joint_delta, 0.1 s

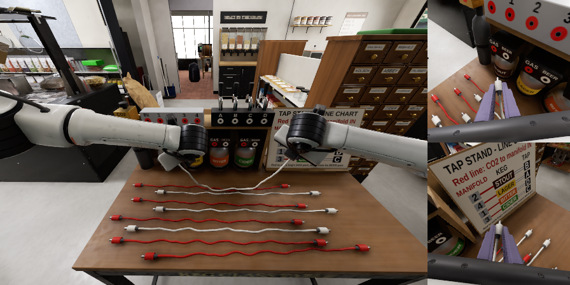R joints 89 47 -86 113 -134 100 -68, 561 -298 198, 56 -41 -72, -72 -66 -19, 17. L joints 104 19 -108 102 -119 95 -48, 561 150 175, 57 41 -71, 69 -70 15, 16. Torso joints 347. Base. Head 0 35. Camera 158 0 534, 82 0 -57, 0 -100 0

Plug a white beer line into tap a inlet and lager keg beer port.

R529501533556532489472483 L528545512576481466467484
